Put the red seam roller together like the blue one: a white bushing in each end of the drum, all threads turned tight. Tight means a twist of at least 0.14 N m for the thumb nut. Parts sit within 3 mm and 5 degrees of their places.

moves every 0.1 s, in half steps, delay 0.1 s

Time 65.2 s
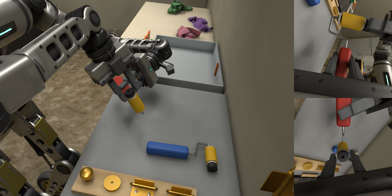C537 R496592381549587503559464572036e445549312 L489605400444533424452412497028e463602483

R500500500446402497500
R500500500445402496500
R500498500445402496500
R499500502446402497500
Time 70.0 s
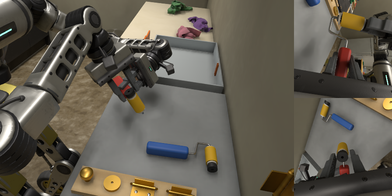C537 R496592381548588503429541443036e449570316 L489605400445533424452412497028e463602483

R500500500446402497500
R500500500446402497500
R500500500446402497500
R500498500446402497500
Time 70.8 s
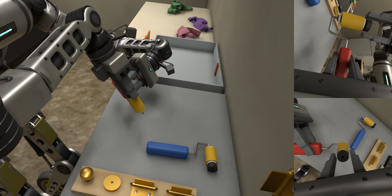C537 R496592381548588503565467431036e447558313 L489605400445533424452412497028e463603483

R500500500445404496500
R500500500446404497500
R500500500446402497500
R500498500446402497500
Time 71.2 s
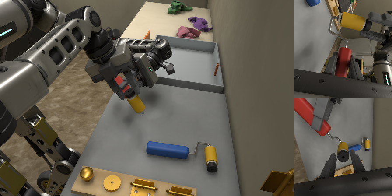C537 R496592381549587502587451507036e446553312 L489605400444533424452412497028e463603483

R500500500446402497500
R500500500446402497500
R500500500446402497500
R500500500446402494500
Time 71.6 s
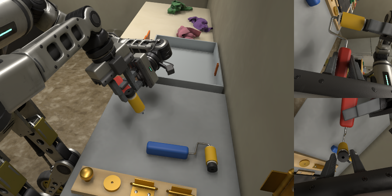C537 R496592381548587503552468579036e445549312 L489605400444533424452412497028e463603483

R500500500447402495500
R498500499446402497500e493474500
R500500500445404496500
R500498500445404496500
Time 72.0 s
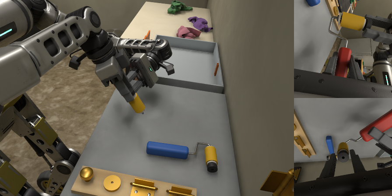C537 R496592381549587504483505598036e444545312 L489605400444533424452412497028e463603483

R499500502449408496500
R500500500469442498500
R500500500488480500500
hold
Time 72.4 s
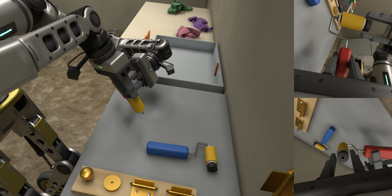C537 R496592381548587504438531572036e443542312 L489605400444533424452412497028e463603483

R500500500500500500485
hold
hold
hold
R500500500504508500500
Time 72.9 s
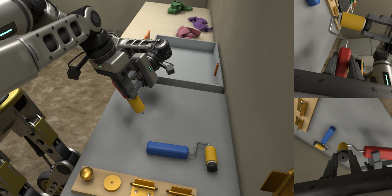C537 R496592381548588503437532571026e444542312 L489605400444533424452412497028e463603483

R500500500522540501492
R500500500543576502500
R500500500552594502500
R500500500554598503500
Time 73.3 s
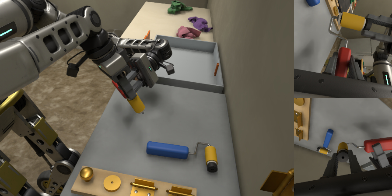C537 R496592381548587504453523585026e444544312 L489605400444533424452412497028e463603483

R500500500555598504500
R500500500555598504500
R500500500554598503500
R500500500554598503500
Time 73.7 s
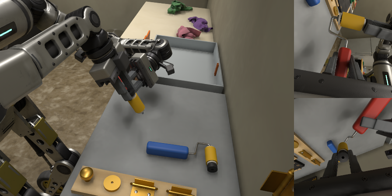C537 R496592381549587503532479592026e445547312 L489605400444533424452412497028e463603483

R500500500555598504500
R499500497555598504500
R500500500554598503500
R500500500554598503500e503512502
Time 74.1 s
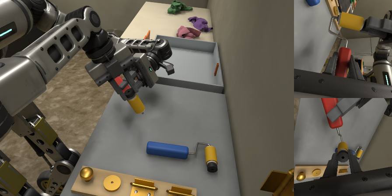C537 R496592381549587503578455543026e446552312 L489605400444533424452412497028e463603483

R500500500555598504500
R498500499555598504500
R500500500554598503500
R500500500554596503500
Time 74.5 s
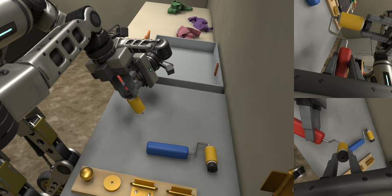C537 R496592381548588503578459453026e447555312 L489605400444534424452413497028e463602483

R500500500554596503500
R498502499554598503500
R500500500554598503504
R500500500554598503500
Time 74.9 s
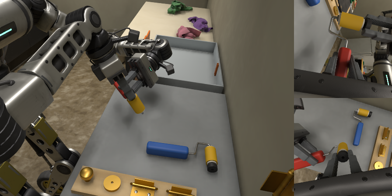C537 R496592381548588503523491403026e447561313 L489605400444534424452413497028e463602483

R500500500554598503500
R498502499553598505500
R500502500554598506500
R500500500555598504500
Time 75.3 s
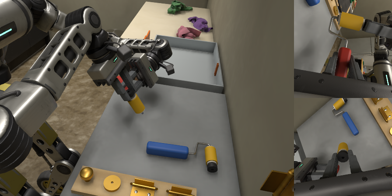C537 R496592381548587503461525411026e448567315 L489605400444533424452412497028e463602483

R500500500554598503500
R500500500550592506500e503522511
R500500500532558505500
hold
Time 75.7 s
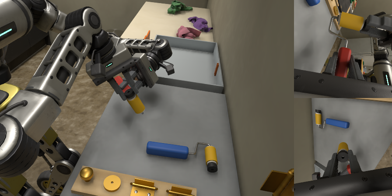C537 R496592381548588503414548483026e449573317 L489605400444533424452412497028e463602483

hold
R498500499500500500500
hold
R500502500496494500510
R500500500478460499500
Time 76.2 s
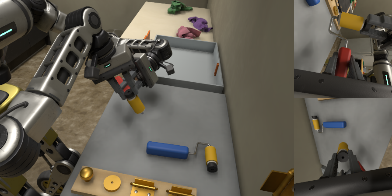C537 R496592381548588504413548494026e449573317 L489605400444533424452412497028e463603483

R499500502458422497500
R500498500447406495500
R500500500445404496500
R500500500446402497500
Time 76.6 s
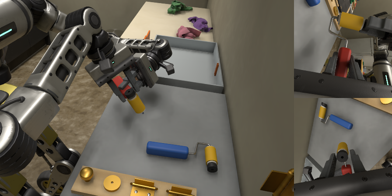C537 R496592381548588503429541443036e448569315 L489605400445533424452412497028e463603483

R500500500446402497500
R500500500446402497500
R500500500446402497500
R498500499446402497500
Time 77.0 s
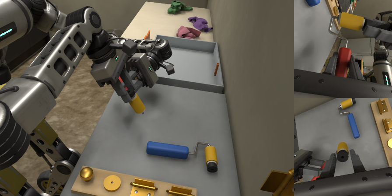C537 R496592381548588503490508401036e448563314 L489605400445533424452412497028e463603483

R500498500446402494500
R500500500446402494500
R500500500446402497500
R500498500446404497500
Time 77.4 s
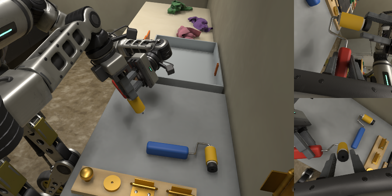C537 R496592381549587502558470424036e447558313 L489605400445533424452412497028e463603483

R500500500446404497500
R500500500446402497500
R500500500446402497500
R500500500446402497500
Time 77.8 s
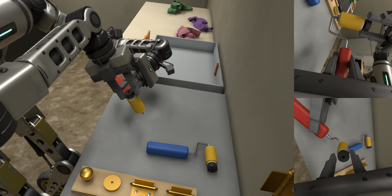C537 R496592381549587503587452497036e446553312 L489605400445533424452412497028e463603483

R500500500445402496500
R500500500446402494500
R500500500446402497500
R500498500446402497500
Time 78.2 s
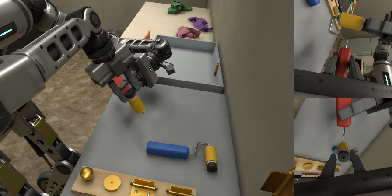C537 R496592381549587503559464572036e445549312 L489605400444533424452412497028e463603483

R500498500446402497500e495476501
R498500499445402496500
R500500500445404496500
R499500502446404497500
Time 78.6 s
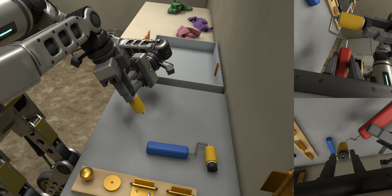C537 R496592381549587503492501600036e444545312 L489605400444533424452412497028e463603483

R500500500451408497500
R500500500469442498500
hold
R500500500498498499500
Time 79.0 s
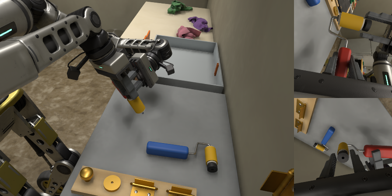C537 R496592381548588504438531572036e444543312 L489605400445533424452412497028e463603483

R500500500500500500485
hold
hold
hold
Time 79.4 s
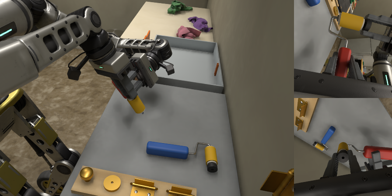C537 R496592381548588503437532571025e444543312 L489605400444533424452412497028e463603483

R500500500503506499500
R500500500522540501494
R500500500543578502500
R500500500554594503500
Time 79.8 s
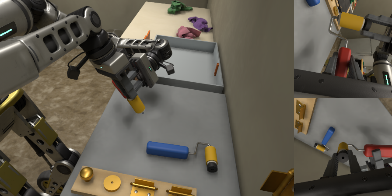C537 R496592381548587503441530575026e444543312 L489605400444533424452412497028e463603483

R500500500554596503500
R500500500554598503500
R500500500555598504500e501508498
R501500498555598504500
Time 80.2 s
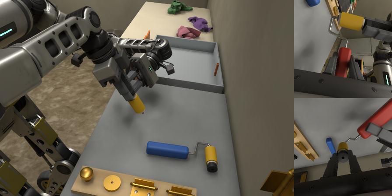C537 R496592382549587503505494600026e445547312 L489605400445533424452413497028e463603483

R501500498554598503500
R500500500554598503500
R500500500554598503500
R499500497554598503500
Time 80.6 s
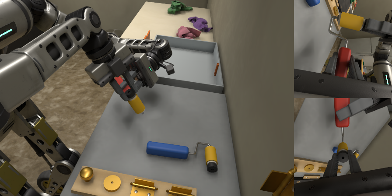C537 R496592382549587503573457553026e445549312 L489605400444533424452412497028e463603483

R499500497554598503500
R501502498554598503500
R501500498553598505500
R498500499553598505500
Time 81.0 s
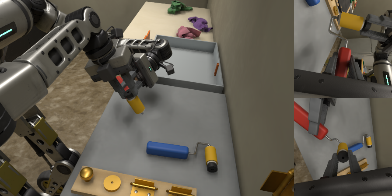C537 R496592382549587503586453483026e446554312 L489605400444534424452413497028e463603483

R498502499554600503500
R498502499554600503500
R500502500553598505500
R500500500553598505500
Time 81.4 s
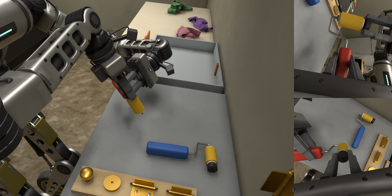C537 R496592381549587503540481410026e447559313 L489605400444534424452413497028e463603483

R498502499553598505500
R498502499553598505500
R498502499553598505500
R500500500554598503500
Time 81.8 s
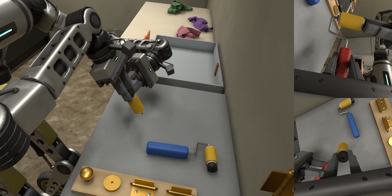C537 R496592381548588503469520407026e448565314 L489605400444533424452412497028e463603483

R499502502554598503500
R499502502554598506500
R499502502551590504500e501526510
R500502500531558502500
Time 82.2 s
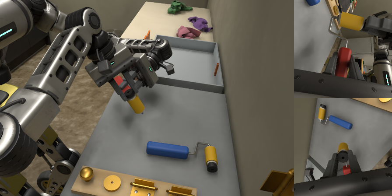C537 R496592381548588503418546465026e449572316 L489605400444533424452412497028e463603483

hold
hold
hold
R499500502479462500511
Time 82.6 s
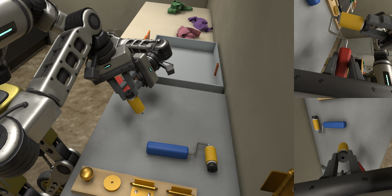C537 R496592381548587503413549493026e449574317 L489605400444533424452412497028e463602483

R499500502457424498500
R500498500449408496500
R501498498449408496500
R501498498449408496500
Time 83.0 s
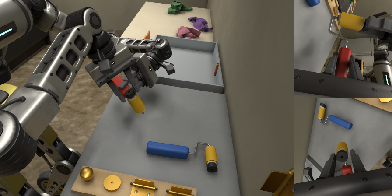C537 R496593382548588503423544454037e448569316 L489604400445533424452412497028e463602483

R500500500449408496500
R500500500449408496500
R500500500449406496500
R500498500449406496500
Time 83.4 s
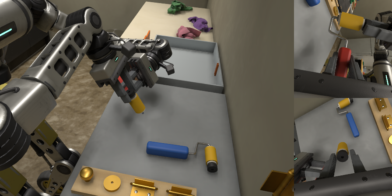C537 R496593381548588503483512402037e448563314 L489605400445533424452412497028e463602483

R500498500449408496500
R500500500449408496500
R500500500449408496500
R500500500449408496500
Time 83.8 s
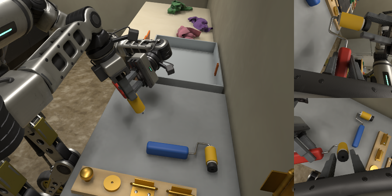C537 R496592381548588503550475417037e447558313 L489605400445533424452412497028e463602483

R500498500449408496500
R500498500449408496500
R500500500449406496500
R500500500449406496500
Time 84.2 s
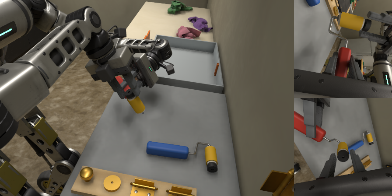C537 R496592381549587503586453481037e446554312 L489605400445533424452412497028e463602483

R500500500449408496500
R500500500449408496500
R500500500449408496500
R500500500447408495500
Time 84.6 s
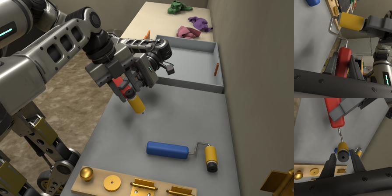C537 R496592382549587503571458557037e445550312 L489605400445533424452412497028e463602483

R500498500449408496500
R500500500448408498500
R500500500449408496500
R500500500449408496500e495478501
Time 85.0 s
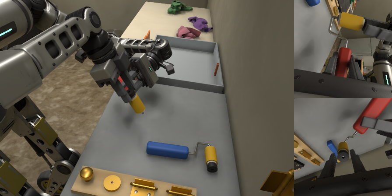C537 R496592381549587503514488598037e445547312 L489605400445533424452412497028e463602483

R500498500447408495500
R500498500447408495500
R500500500453414498500
R500500500470446499500
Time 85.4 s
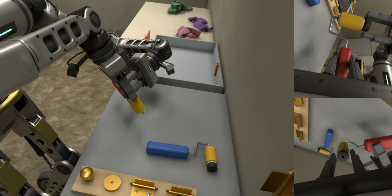C537 R496592382549587503449526582037e444542312 L489605400444533424452412497028e463602483

R500500500489480498500
hold
R500500500500500500483
hold
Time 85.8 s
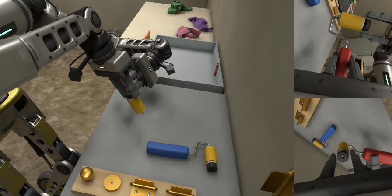C537 R496592382549587504431536563037e443542312 L489605400445533424452412497028e463602483

hold
hold
R500500500504508500492
R500500500522540501500
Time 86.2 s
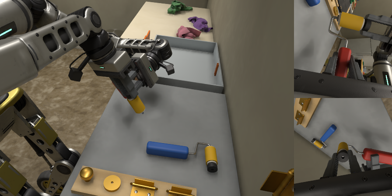C537 R496592382548587504431535563025e443542312 L489605400444533424452412497028e463602483

R500500500540574502500
R500500500551592504500
R500500500553594505500
R500500500553594505500
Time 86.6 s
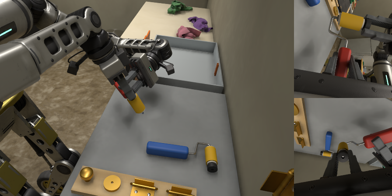C537 R496592382549587503476509597025e444544312 L489605400444533424452412497028e463602483

R501500498554596503500
R500500500554596503500
R500500500553596505500e503512502
R500500500551596504500
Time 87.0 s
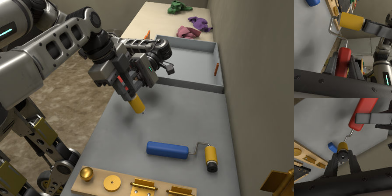C537 R496592382549587503545472585025e445548312 L489605400445533424452412497028e463602483

R500500500552594502500
R501500498554594503500
R501500498554596503500
R500500500552596502500
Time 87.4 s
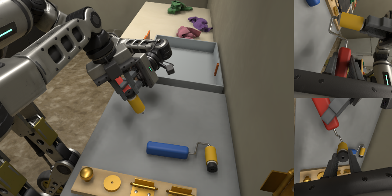C537 R496592381548587503585452520025e446551312 L489605400445533424452412497028e463603483

R500500500551596504500
R500500500553596505500
R501500498552596502500
R500500500552596502500e503518502
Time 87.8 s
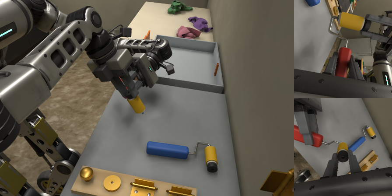C537 R496592382548588503573462443025e447556313 L489605400444533424452412497028e463603483

R500500500552596502500
R500502500551594504500
R500502500551594504500
R500500500552596502500
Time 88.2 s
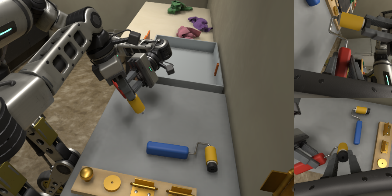C537 R496592382548588503515495401025e447560313 L489605400444533424452412497028e463602483

R500500500554598503500
R501500498554598503500e503520506
R500500500555598504490
R499500502555598504490
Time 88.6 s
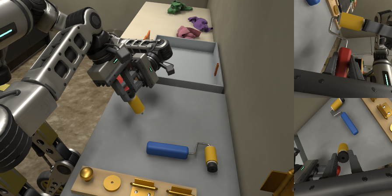C537 R496593381548587503448531420028e448565314 L489605400444533424452412497028e463603483

R499500502551590504490
R500500500531558502490 L500500500498498499500
R502500501512524503490
R500500500502506501490
